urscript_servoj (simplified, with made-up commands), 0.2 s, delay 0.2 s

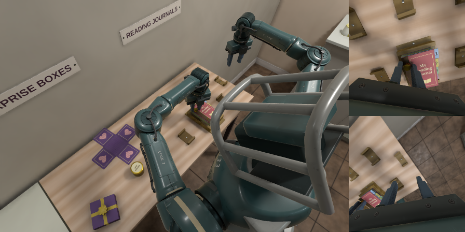R joints 117 64 -107 82 -80 99 -149, 478 -430 178, 0 -2 -100, -24 -97 2, 51. L joints 96 -11 -96 68 -81 85 -121, 427 -141 74, 0 0 -100, -34 -94 0, 23. Torso joints 297. Base. Camera 33 274 822, 46 -34 -82, -60 -80 -1
right: servoj([2.0352, 1.1108, -1.8615, 1.4371, -1.4020, 1.7336, -2.5944])
right: rq_move(138)
left: servoj([1.6803, -0.1957, -1.6798, 1.1895, -1.4215, 1.4880, -2.1119])
left: rq_move(201)
set_torso([0.297])
set_base([0.000, 0.000, 0.0000])

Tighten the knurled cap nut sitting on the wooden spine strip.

right: servoj([2.0321, 1.1124, -1.8629, 1.4402, -1.4032, 1.7290, -2.5931])
left: servoj([1.6924, -0.1994, -1.7018, 1.1916, -1.4035, 1.4684, -1.7232])
left: rq_move(254)
set_torso([0.299])
